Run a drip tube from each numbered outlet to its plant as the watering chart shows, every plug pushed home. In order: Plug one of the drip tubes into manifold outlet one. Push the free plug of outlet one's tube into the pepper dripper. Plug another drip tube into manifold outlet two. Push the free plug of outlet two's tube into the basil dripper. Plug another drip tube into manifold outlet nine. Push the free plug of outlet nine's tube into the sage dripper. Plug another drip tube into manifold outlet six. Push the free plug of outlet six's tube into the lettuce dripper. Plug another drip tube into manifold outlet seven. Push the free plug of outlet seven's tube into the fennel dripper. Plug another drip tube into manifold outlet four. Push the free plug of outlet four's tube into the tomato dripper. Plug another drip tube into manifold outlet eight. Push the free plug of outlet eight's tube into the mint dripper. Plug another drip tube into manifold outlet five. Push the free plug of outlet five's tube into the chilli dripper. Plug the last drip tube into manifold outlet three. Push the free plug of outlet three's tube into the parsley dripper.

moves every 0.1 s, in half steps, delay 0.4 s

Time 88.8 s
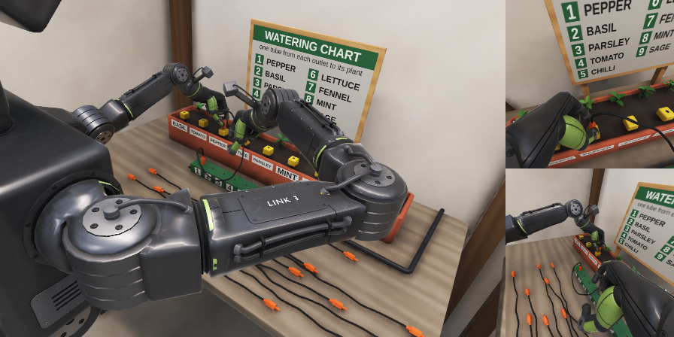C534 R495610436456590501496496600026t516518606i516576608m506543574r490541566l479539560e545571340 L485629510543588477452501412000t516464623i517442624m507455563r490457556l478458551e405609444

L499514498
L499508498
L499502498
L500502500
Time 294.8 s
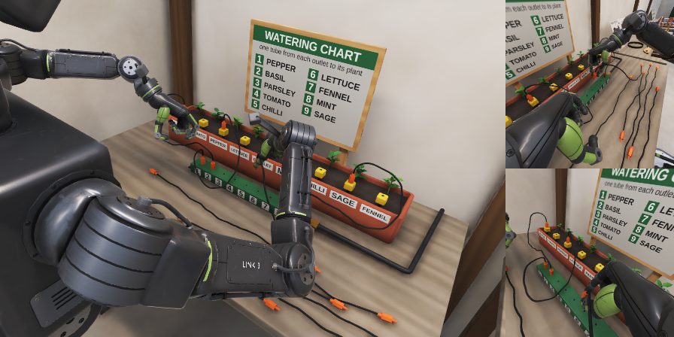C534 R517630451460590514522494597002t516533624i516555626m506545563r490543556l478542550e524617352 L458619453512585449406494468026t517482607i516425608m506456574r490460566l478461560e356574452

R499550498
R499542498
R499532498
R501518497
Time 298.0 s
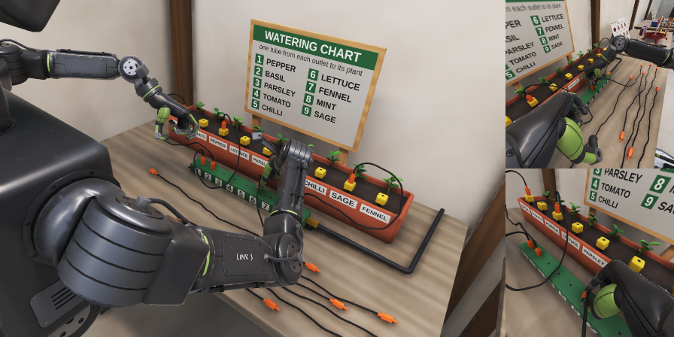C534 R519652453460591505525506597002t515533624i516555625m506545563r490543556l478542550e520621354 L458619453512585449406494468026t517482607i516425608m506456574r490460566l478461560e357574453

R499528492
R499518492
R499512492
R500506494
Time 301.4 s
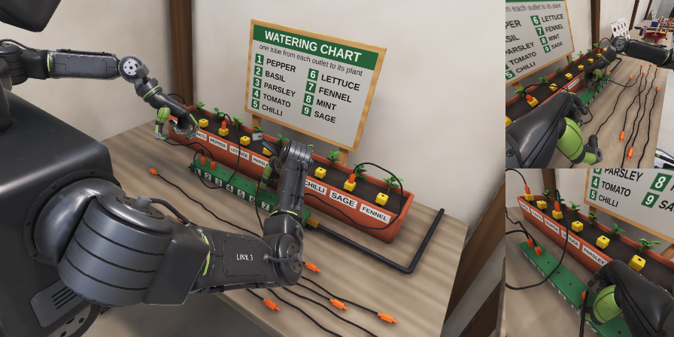C534 R520651452460591504525507597023t515520624i515573625m506543574r490541565l479539559e520620354 L458619453512585449406494468026t517482607i516425608m506456574r490460566l478461560e357574452

R524402480498500488500
R528404474495498483500
R533412468494498479500
R526432473495500481500
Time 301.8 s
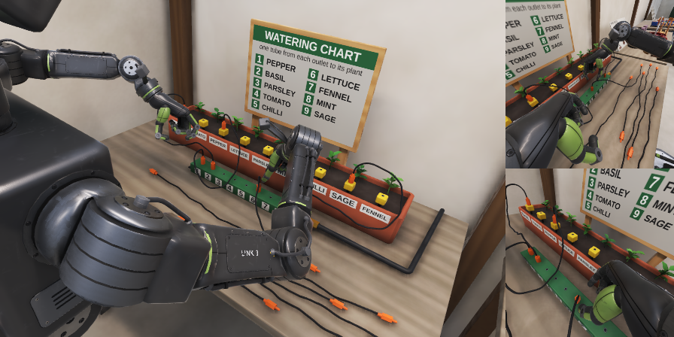C534 R524636451461592504526506596023t515520624i515573625m506543574r490540566l479539559e525615354 L458619453512585449406494468026t517482607i516425608m506456574r490460566l478461560e357574452

R520452479495500487500
R508476488497500493500
hold
hold
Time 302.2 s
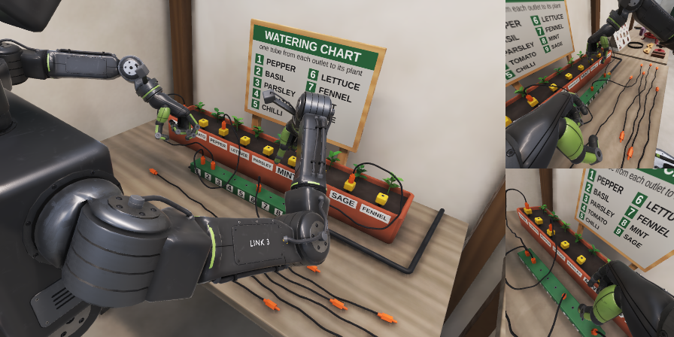C534 R531618445475597501526506596023t515520624i515573625m506543574r490540566l479539559e530605355 L458619453512585449406494468026t517482607i516425608m506456574r490460566l478461560e357574452

hold
R501498497
hold
Rt500499500i500502500
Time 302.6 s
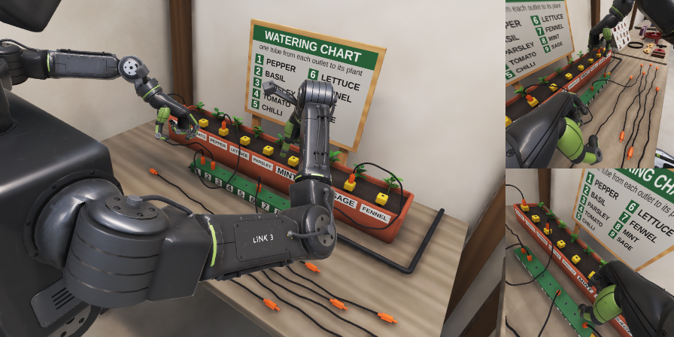C534 R532615444478598499527507596023t515520624i515573625m506543574r490540566l479539559e531603355 L458619453512585449406494468026t517482607i516425608m506456574r490460566l478461560e357574452

Rt500492501i500510501
Rt500481501i500521501
Rt500472500i500525500
Rt500475497i500523497
Rt500484497
hold
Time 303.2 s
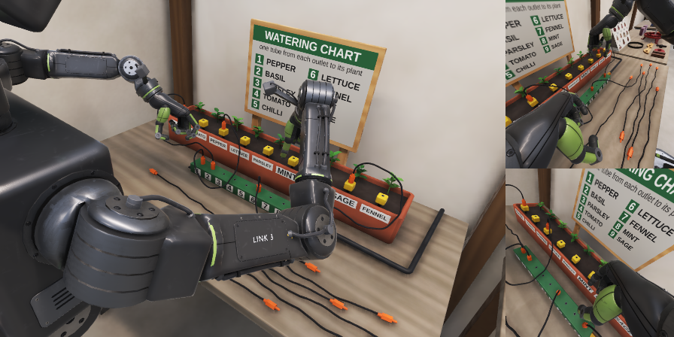C534 R532615444478598499527507596035t515513625i515583626m506543574r490540566l479539559e531603355 L458619453512585449406494468026t517482607i516425608m506456574r490460566l478461560e357574452

hold
Rt500499500
hold
hold
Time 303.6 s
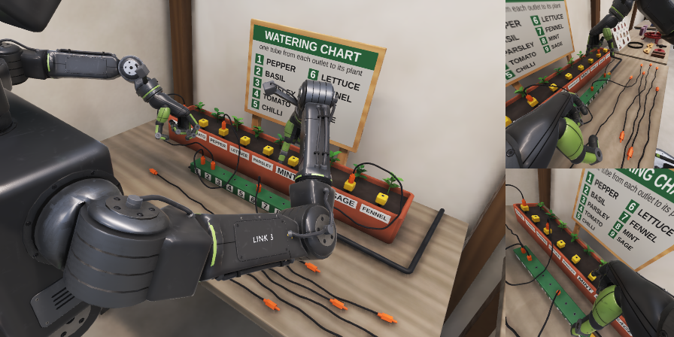C534 R532615444478598499527507596071t515488623i515603625m506543574r490540566l479539559e531603355 L458619453512585449406494468026t517482607i516425608m506456574r490460566l478461560e357574452

hold
Lt500500502i500499503
Lt501505509i498492511
Lt502515516i498480516
Lt499525515i499474513
Lt498525508i501480505
Lt498516501i501490500
Lt499507498
Lt499502499
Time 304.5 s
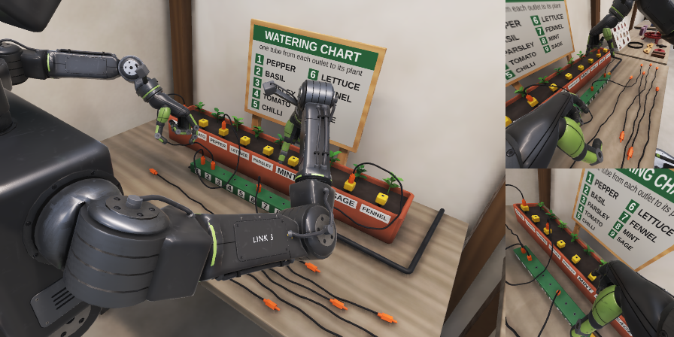C534 R532615444478598499527507596071t515488623i515603624m506543574r490540566l479539559e531603355 L458619453512585449406494468050t518496622i514404624m506456574r490460566l478461560e357574452

hold
hold
hold
hold
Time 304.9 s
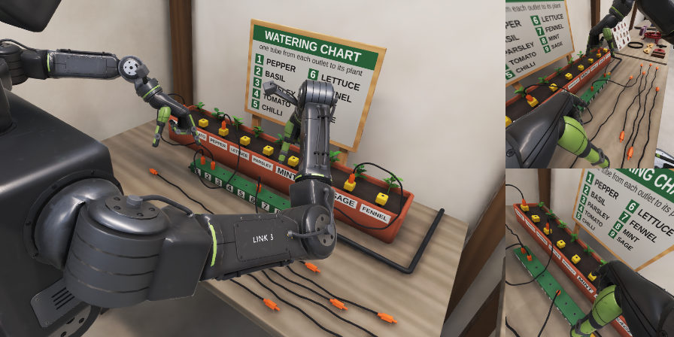C534 R532615444478598499527507596071t515488623i515603624m506543574r490540566l479539559e531603355 L458619453512585449406494468071t516512623i515395624m506456574r490460566l478461560e357574452

R511500474t500512502i500493501 L503492497505502492500t500487502i500512502
R527502449499502498500t500516500i500488501 L507486495508504482500t500482502i500517502
R542504426500504496500t500516498i500488500 L512480491512506476500i500516501
R549504412500504494500t500511493i500494499 L513478490514506471500t500488500i500511500e480508493
R553508404500504494500t501512485i500492489 L515476490517506466500t500489500i500511500
R553508404500504494500t501510485i501488482 L514476492517506466500t500487500i500512500
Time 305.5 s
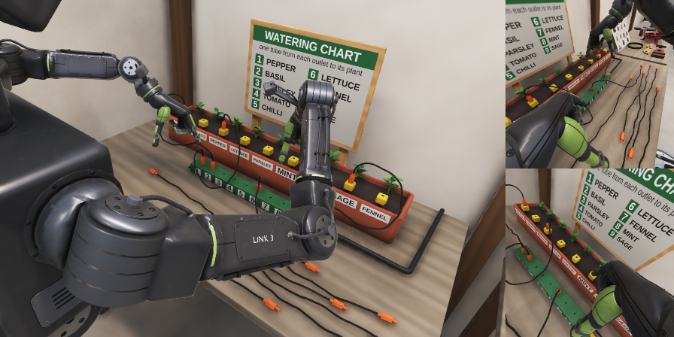C534 R534616441478598499527507596063t515493624i515599626m506543574r490540566l479539559e533605350 L459618453515586451405499469063t515507624i515401625m506456574r490460566l478461560e355575452

R553506404498504494500t500505491i501489483 L514476492515508466500t500488500i500511500
R554506406498504494500t500502497i501496494 L514478492515508466500t500497500i500502500m500500499
R554512406498504494500t500505498i499500504m500500499 L515478494517506466500t501494499i501506499m500500497r500500497l501499498
R552516407498506494500t500503498i500498499m499500500 L515478494517506466500t500498500i500502500m499500500r499500500l501500500
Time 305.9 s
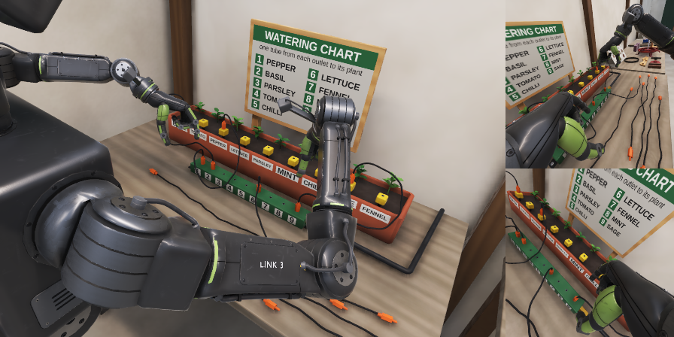C534 R545617422483599500530505595037t516512614i515585621m506543574r490540566l479539559e539609332 L463614452533585459406524474037t515489625i515418626m506456574r490460566l478461560e351578450

R551524409500506494500t499502500i500497497 L514478492514508464500t500498499i500505499r499500500
R549534410500504494500t500505500i502493494m500500497r500500497l500501498 L516478492515508466500t499500500i499500500m500500502r500500502
R548540413498504494500t500501500i500500499m501500500r500500501l500501500 L514482492514506469500
R548540413498504494500t501500499r500500501l500500501 L511484496511506474500
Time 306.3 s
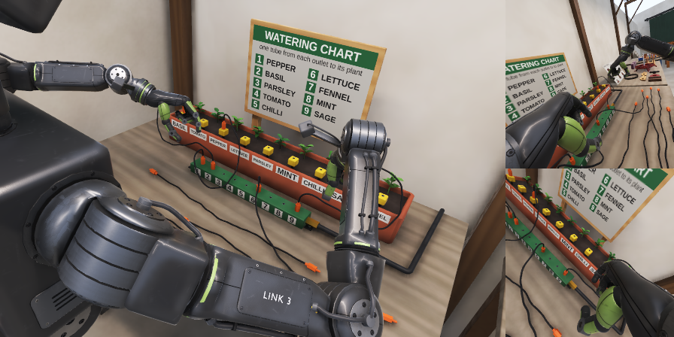C534 R557620401488599500534505594029t516517607i516578612m506543574r490540566l479539559e542609312 L467609451552579468414549484024t515481624i516426625m506456573r490460565l479461559e348584448

R548542413500504494500m500500502 L507490497508504482500
R548542413499506492500 L504492499505502490500
R548542413499506492500t500499500 L499496498502500495500
R545544416498504494500
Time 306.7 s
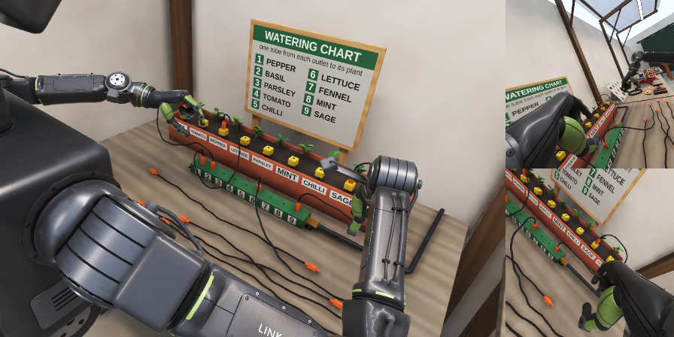C534 R568628382492600500537503593023t516521607i517573607m506543573r490540565l479539558e539607292 L471604450568568472428569495023t515480624i515427625m506456574r490460566l479461560e349595447

R535550430499504496500
R527558449499502496500
R516566470499502496500
R506566487
